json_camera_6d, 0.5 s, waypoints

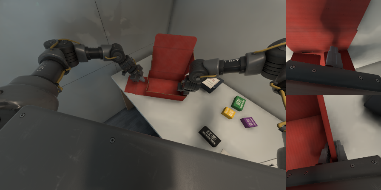R 293 -36 693, 20 13 97, 97 9 -21, 18. L 2 -115 732, 48 36 80, 27 -93 25, 0. Base. Camera 606, 0 -51 -86
{"right": {"position": [0.293, -0.036, 0.693], "rotation": [0.111, -0.988, 0.110, 0.974, 0.086, -0.208], "gripper": 0.018}, "left": {"position": [0.002, -0.115, 0.732], "rotation": [-0.835, -0.093, 0.542, 0.267, -0.930, 0.253], "gripper": 0.000}, "base": [0.000, 0.000, 0.000]}

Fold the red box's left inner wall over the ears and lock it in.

{"right": {"position": [0.294, -0.034, 0.698], "rotation": [0.097, -0.991, 0.088, 0.973, 0.076, -0.218], "gripper": 0.014}, "left": {"position": [-0.046, -0.098, 0.715], "rotation": [-0.694, -0.561, 0.451, 0.666, -0.738, 0.107], "gripper": 0.000}, "base": [0.000, 0.000, 0.000]}
